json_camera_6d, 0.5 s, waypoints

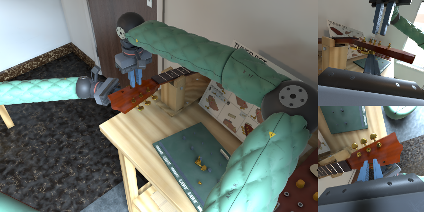R -80 -82 1020, 1 71 71, -83 40 -40, 14. L -108 -42 1092, 90 15 -41, -40 66 -64, 0. Base. Camera 1719, -1 -70 -71
{"right": {"position": [-0.080, -0.082, 1.020], "rotation": [0.565, 0.581, -0.586, -0.825, 0.403, -0.395], "gripper": 0.014}, "left": {"position": [-0.108, -0.042, 1.092], "rotation": [-0.169, -0.740, -0.651, -0.398, 0.655, -0.642], "gripper": 0.000}, "base": [0.000, 0.000, 0.000]}

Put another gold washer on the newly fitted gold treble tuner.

{"right": {"position": [-0.095, -0.081, 1.039], "rotation": [0.564, 0.584, -0.584, -0.826, 0.403, -0.395], "gripper": 0.012}, "left": {"position": [-0.106, -0.044, 1.089], "rotation": [-0.181, -0.744, -0.643, -0.406, 0.652, -0.640], "gripper": 0.000}, "base": [0.000, 0.000, 0.000]}
